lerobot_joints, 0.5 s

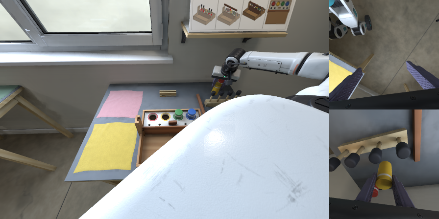R joints 86 104 -102 97 -115 61 -116, 327 -699 93, 20 -38 -90, 88 47 0, 42. L joints -9 110 20 121 112 -89 35, 341 371 262, 0 0 -100, 0 100 0, 128. Torso joints 345. Base. Head -42 50. Camera 127 -52 550, 48 -43 -77, -67 -74 0
{"right_j1.pos": 85.7, "right_j2.pos": 104.2, "right_j3.pos": -101.8, "right_j4.pos": 97.2, "right_j5.pos": -114.5, "right_j6.pos": 61.2, "right_j7.pos": -115.8, "right_grip.pos": 33, "left_j1.pos": -8.7, "left_j2.pos": 109.9, "left_j3.pos": 20.3, "left_j4.pos": 120.6, "left_j5.pos": 112.4, "left_j6.pos": -89.1, "left_j7.pos": 35.5, "left_grip.pos": 100, "t1.pos": 345.3, "forward.pos": 0.0, "left.pos": 0.0, "turn_left.pos": 0.0, "pan.pos": -42.0, "tilt.pos": 50.1}

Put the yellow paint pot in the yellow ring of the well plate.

{"right_j1.pos": 84.1, "right_j2.pos": 96.6, "right_j3.pos": -97.9, "right_j4.pos": 106.6, "right_j5.pos": -118.2, "right_j6.pos": 68.4, "right_j7.pos": -104.2, "right_grip.pos": 28, "left_j1.pos": -8.6, "left_j2.pos": 109.8, "left_j3.pos": 20.3, "left_j4.pos": 120.6, "left_j5.pos": 112.4, "left_j6.pos": -89.2, "left_j7.pos": 35.5, "left_grip.pos": 100, "t1.pos": 345.4, "forward.pos": 0.1, "left.pos": 0.1, "turn_left.pos": 0.0, "pan.pos": -42.0, "tilt.pos": 50.1}
